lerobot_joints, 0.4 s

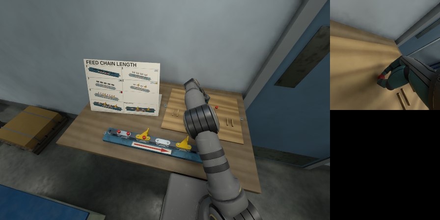R joints -38 54 -31 70 -15 53 87, 606 79 887, 1 0 -100, 51 -86 0, 3, tips 13 28 104, 13 52 105, 5 37 57. Torso joints 536. Base. Head 13 50. Camera 15 177 1503, 62 14 -77, 23 -97 0
{"j1.pos": -37.6, "j2.pos": 53.7, "j3.pos": -31.3, "j4.pos": 70.5, "j5.pos": -14.6, "j6.pos": 52.9, "j7.pos": 87.1, "grip.pos": 4, "thumb_x.pos": 12.6, "thumb_y.pos": 28.3, "thumb_z.pos": 104.1, "index_x.pos": 13.0, "index_y.pos": 51.5, "index_z.pos": 104.8, "middle_x.pos": 5.4, "middle_y.pos": 36.5, "middle_z.pos": 56.7, "t1.pos": 535.7, "forward.pos": 0.0, "left.pos": 0.0, "turn_left.pos": 0.0, "pan.pos": 13.1, "tilt.pos": 50.3}

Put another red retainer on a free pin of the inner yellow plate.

{"j1.pos": -50.0, "j2.pos": 39.3, "j3.pos": -33.0, "j4.pos": 84.5, "j5.pos": -19.6, "j6.pos": 53.3, "j7.pos": 87.3, "grip.pos": 0, "thumb_x.pos": 12.9, "thumb_y.pos": 35.2, "thumb_z.pos": 102.0, "index_x.pos": 14.0, "index_y.pos": 44.8, "index_z.pos": 102.7, "middle_x.pos": 5.4, "middle_y.pos": 36.6, "middle_z.pos": 53.7, "t1.pos": 535.7, "forward.pos": 0.0, "left.pos": 0.0, "turn_left.pos": 0.0, "pan.pos": 13.1, "tilt.pos": 50.3}
